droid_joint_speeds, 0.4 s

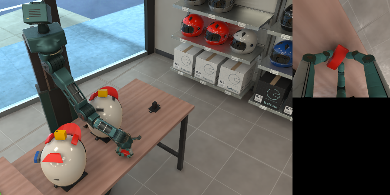R joints -23 34 55 37 -104 71, 470 236 29, 0 0 -100, 72 -69 0, 32, tips 0 -32 153, 19 11 151, -17 10 149. Torso joints 690. Base. Camera 1570 -219 1424, -68 38 -62, 49 87 -1

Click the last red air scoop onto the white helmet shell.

[-0.16, 0.27, 0.07, 0.11, -0.26, 0.50, 0.88, 0.000, 0.000, 0.000, 0.004, -0.004, 0.000, -0.003, -0.001, 0.003, 0.000, 0.000, 0.000, 0.000]
